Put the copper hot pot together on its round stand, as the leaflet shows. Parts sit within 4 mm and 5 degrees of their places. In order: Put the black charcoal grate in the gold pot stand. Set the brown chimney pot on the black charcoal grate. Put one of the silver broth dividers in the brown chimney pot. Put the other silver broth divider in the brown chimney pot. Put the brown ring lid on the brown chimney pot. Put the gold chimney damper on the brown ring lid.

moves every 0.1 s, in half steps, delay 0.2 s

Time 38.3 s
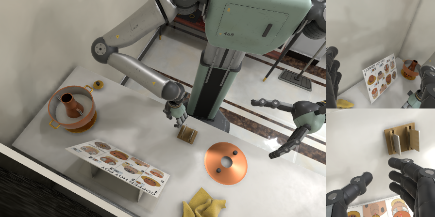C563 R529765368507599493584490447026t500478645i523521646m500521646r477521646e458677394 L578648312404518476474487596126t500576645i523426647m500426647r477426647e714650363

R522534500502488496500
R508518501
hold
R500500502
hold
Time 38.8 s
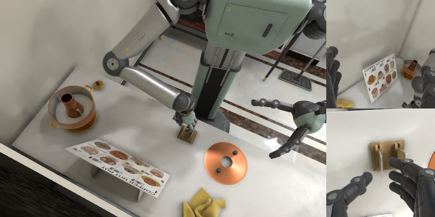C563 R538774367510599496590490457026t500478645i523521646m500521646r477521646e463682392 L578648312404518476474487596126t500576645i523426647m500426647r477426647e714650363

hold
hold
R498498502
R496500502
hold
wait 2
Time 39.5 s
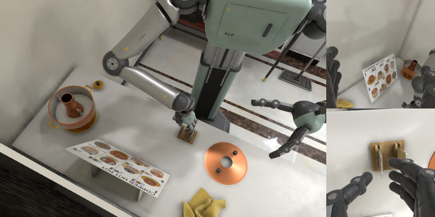C563 R538774366510599496590489457026t500478645i523521646m500521646r477521646e463682392 L578648312404518476474487596126t500576645i523426647m500426647r477426647e714650363

R502514500t500503500i500497500m500497500r500497500
R504530500t500505500i500496500m500496500r500496500
R506534501500502502500i500495500m500496500r500496500
R506528501t500505500i500495500m500496500r500496500
R504520500t500505500i500495500m500496500r500496500
R500512500i500495500m500496500r500496500
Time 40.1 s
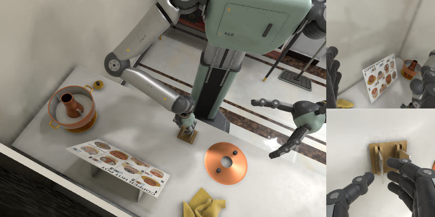C563 R539780366509600496589490456018t500482645i523517646m500517646r477517646e465686392 L578648312404518476474487596126t500576645i523426647m500426647r477426647e714650363

Rt500504500i500495500m500495500r500495500
Rt500504500i500495500m500495500r500495500
Rt500504500i500495500m500495500r500495500
Rt500504500i500495500m500495500r500495500
Rt500504500i500495500m500495500r500495500
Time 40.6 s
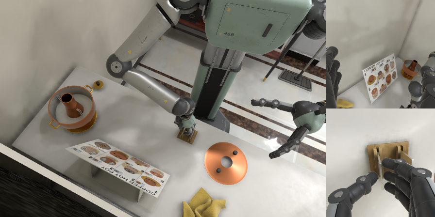C563 R539783366509600496589490456006t500488645i523510647m500511646r477511646e466686392 L578648312404518476474487596126t500576645i523426647m500426647r477426647e714650363

Rt500499500i500499500m500495500r500495500
Rt500504498i500498499m500499499r500499499
R500498502t500510496i500496498m500498498r500497498
R500492502t500514493i500494497m500496497r500496497
R500482502t500512494
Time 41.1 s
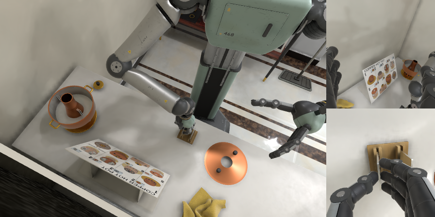C563 R539783366509600496589490456000t500489645i523507647m500507647r477507647e466686392 L578648312404518476474487596126t500576645i523426647m500426647r477426647e714650363

R500472502t500512495i500493497m500494498r500494498
R498466502
R498466502r500493497
R498472502
R500482502
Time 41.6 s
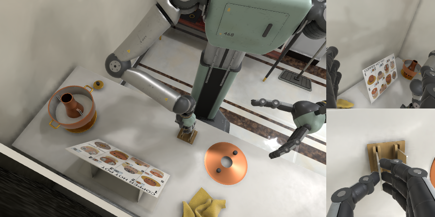C563 R539777366509599495589490456000t500491644i523506647m500507646r477508647e465684391 L578648312404518476474487596126t500576645i523426647m500426647r477426647e714650363

hold
hold
hold
R481494508500506500500
R460490519500512500500e465478529
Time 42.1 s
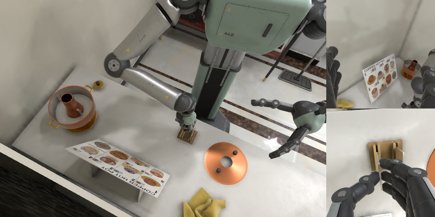C563 R539774366509600496589490456000t500491645i523506647m500507646r477507646e464683391 L578648312404518476474487596126t500576645i523426647m500426647r477426647e714650363

R441486533500518500500e450470550 L498498504
R428482546500522500500e442466569
R421480559500524500500e434458587
R420478565500526500500e438448593
R424476570500528500500
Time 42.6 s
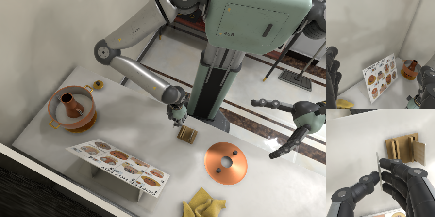C563 R523770375508600494581490442000t500491645i523506647m500507646r477507646e452675406 L578648312404518476474487596126t500576645i523426647m500426647r477426647e714650363

R426476570500528500500
R426476570500528500500
R424476572500528500500
R424476570500528500500
R422474568500526500500
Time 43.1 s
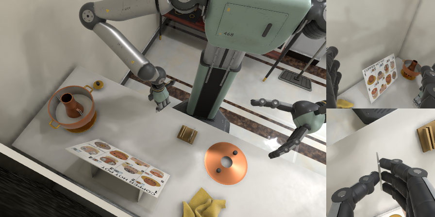C563 R502764394506600492563490423000t500491645i523506647m500507646r477507646e441657436 L578648312404518476474487596126t500576645i523426647m500426647r477426647e714650363

R420474567500526500500
R418474565500528500500
R417474561500528500500
R413472557500528500500e530420571
R411472553500528500500e534432567
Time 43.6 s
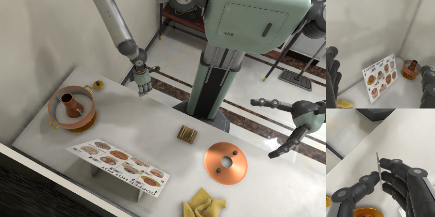C563 R480757411504600491541490409000t500491645i523506647m500507646r477507646e443631460 L578648312404518476474487596126t500576645i523426647m500426647r477426647e714650362

R410472545500528500500
R408472540500528500500
R403474534500528500500
R399474526500528500500
R398474517500528500500
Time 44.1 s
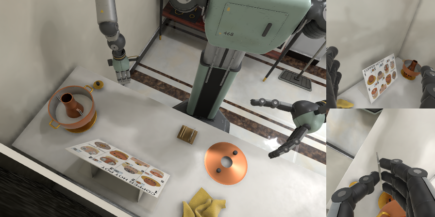C563 R454750423502600490516490402000t500491645i523506647m500507646r477507646e452616473 L578648312404518476474487596126t500576645i523426647m500426647r477426647e714650362

R399474507500528502500
R400476499502526502500
R397478489502526502500e491516493
R401480480500526500500
R400482471500528500500
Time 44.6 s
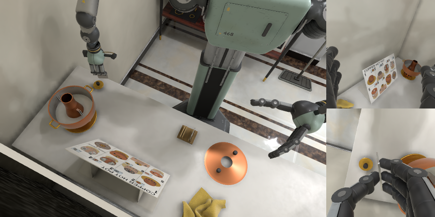C563 R426744425499600491491491401000t500491645i523506647m500507646r477507646e452615474 L578648312404518476474487596126t500576645i523426647m500426647r477426647e714650362

R405484464500528502500
R406486454502528502500
R410490448502528502500
R415496443500526502500
R417500439500526502500
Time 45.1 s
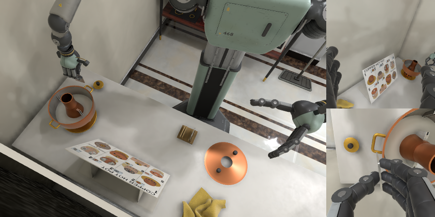C563 R400740414497600491465491407000t500491645i523506647m500507646r477507646e445625464 L578648312404518476474487596126t500576645i523426647m500426647r477426647e714650362

R427506440500526502500
R442514445502522502500
R463520461502516502500
R480520478500512502500
R491510491
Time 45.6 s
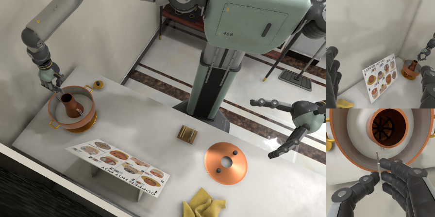C563 R382744399496600493446492416000t500491645i523506647m500507646r477507646e440642446 L578648312404518476474487596126t500576645i523426647m500426647r477426647e714650363

R500500500500502502500
hold
R502498502
hold
hold
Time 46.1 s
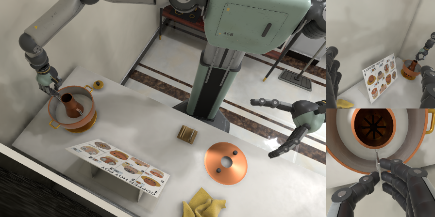C563 R381745398495600493444491418000t500491645i523506647m500507646r477507646e439644444 L578648313404518476474487596126t500576645i523426647m500426647r477426647e714650363

hold
hold
R506494503
hold
hold
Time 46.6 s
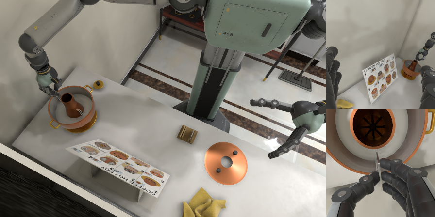C563 R381745397495600493444491418000t500491645i523506647m500507646r477507646e439644444 L578648312404518476474487596126t500576645i523426647m500426647r477426647e714650363

hold
R504504502498500500500
R506512503496500500500
R504516502
R504516502
R504516502r500494498
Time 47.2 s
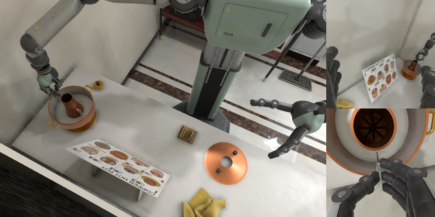C563 R381747398495599491444490418000t500491645i523506647m500507646r477507646e439645444 L578648312404518476474487596126t500576645i523426647m500426647r477426647e714650363

R502514502
R502510502
R502508502
R504504502
hold
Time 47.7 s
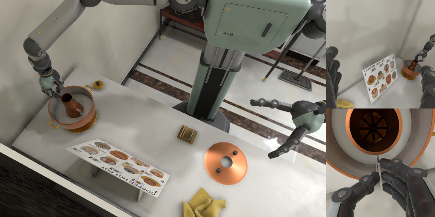C563 R381752398495599491444490418000t500491645i523506647m500507646r477507647e439647443 L578648312404518476474487596126t500576645i523426647m500426647r477426647e714650363

hold
hold
R502510500
R502526500
R504536502
R504536502
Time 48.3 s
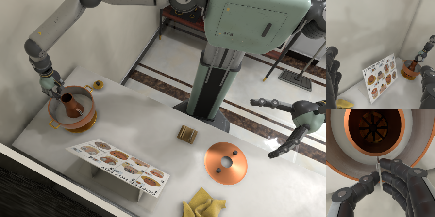C563 R381754397495599491444490418000t500491645i523506647m500507646r477507647e440649441 L578648312404518476474487596126t500576645i523426647m500426647r477426647e714650363

R504530502
R504520502
R504512500
R502504502
R502500502
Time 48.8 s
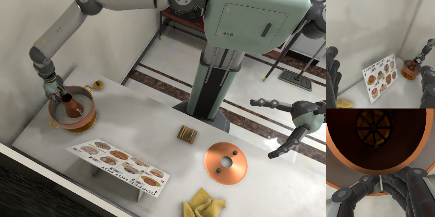C563 R381763398495599491444490418000t500491645i523506647m500507646r477507647e440653439 L578648312404518476474487596126t500576645i523426647m500426647r477426647e714650363

hold
hold
Rt500509496i500494498m500496498r500495498
R504496502t500503498i500498499m500499499r500498499
Rt500499500i500501500m500501500r500501500
R502494500
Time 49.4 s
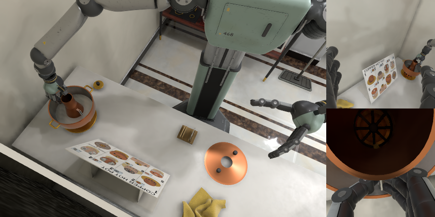C563 R381763398495599491444490418000t500491645i523506647m500507646r477507647e440653439 L578648312404518476474487596126t500576645i523426647m500426647r477426647e714650363

R502476500t500499500i500501500m500501500r500501500
R504454502500498500500i500501500m500501500r500501500
R506428503500492500500t500497500i500503500m500503500r500503500
R514412499500486500500t500494500i500508500m500507500r500507500
R530404497500480500500t500490500i500510500m500510500r500510500
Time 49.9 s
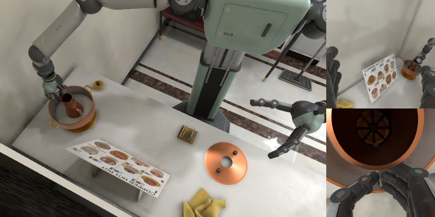C563 R381757398495599491445490417003t500489645i523508647m500509646r477509647e440648442 L578648312404518476474487596126t500576645i523426647m500426647r477426647e714650363

R551408492502474498500t500490500i500510500m500510500r500510500
R571420488502472498500t500493500
R586436483502474498500
R598452482500474498500r500501500e511470539
R604466481500472498500
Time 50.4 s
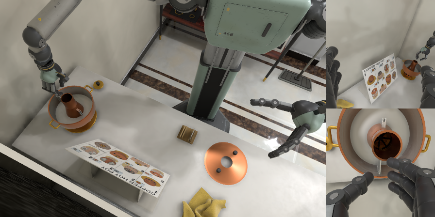C563 R393734395497600491464491407025t500478645i523520647m500520646r477520647e441633454 L578648312404518476474487596126t500576645i523426647m500426647r477426647e714650363

R608476479502472498500
R608486479502474498500
R610494477502474498500
R610500479502474498500
R608506479500472498500
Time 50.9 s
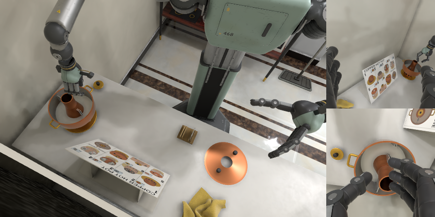C563 R421727389499600492488492401026t500477645i523521647m500521647r477521647e443629460 L578648312404518476474487596126t500576645i523426647m500426647r477426647e714650362

R608510479500472498500
R608512479502474498500
R608514479502474500500
R604518479502474500500
R604520481502472500500
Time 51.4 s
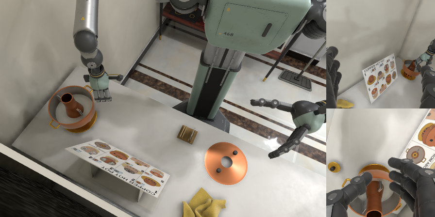C563 R450730382501600494513494401026t500477645i523521647m500521647r477521647e441633454 L578648312404518476474487596126t500576645i523426647m500426647r477426647e714650362

R606524481500472500500
R604526481500474500500
R606528481502474500500e499566416
R604528479502472500500e508566402
R602530479502472500500e515558397
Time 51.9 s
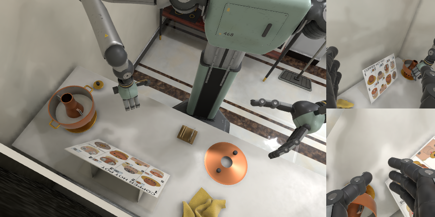C563 R478736376502600495537495407026t500477645i523521647m500521647r477521647e439649436 L578648312404518476474487596126t500576645i523426647m500426647r477426647e714650363

R604534481502474500500e521546389
R602534481500474500500e532530382
R600536480500474500500e542524379
R598538482500474502500e551514376
R596540482500472502500e563508377
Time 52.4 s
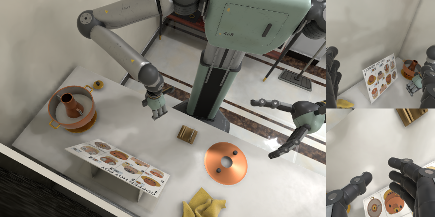C563 R506746370502600497560497420026t500477645i523521647m500521647r477521647e446660406 L578648312404518476474487596126t500576645i523426647m500426647r477426647e714650363

R596542482502472500500e572500380
R596546484502474500500e584498385
R594550482500474500500e591504397
R588552483500474500500e591524423
R577554487500476500500
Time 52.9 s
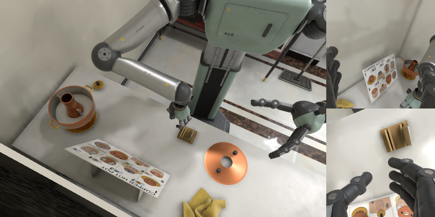C563 R533758364501600499578499437026t500477645i523521647m500521647r477521647e467661374 L578648312404518476474487596126t500576645i523426647m500426647r477426647e714650363

R563554489500478500500
R545548494500482500500
R524538498498488500500
R508520501498494500500
hold
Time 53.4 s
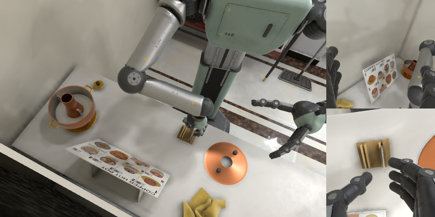C563 R550772360500600500589500454026t500477645i523521647m500521647r477521647e483671365 L579648312404518476474487596126t500576645i523426647m500426647r477426647e714650363

hold
hold
hold
hold
R498500502
R496502502
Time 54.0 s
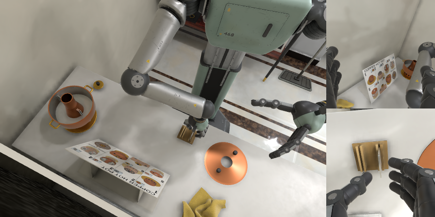C563 R551774360500600500590500456026t500477645i523521647m500521647r477521647e484671365 L578648312404517476474487596126t500576645i523426647m500426647r477426647e714650363

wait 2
R498498502
hold
R498506504t500503500i500496500m500497500r500496500
R500524504500498500500t500505500i500494500m500495500r500495500
R499536506t500505500r500495500
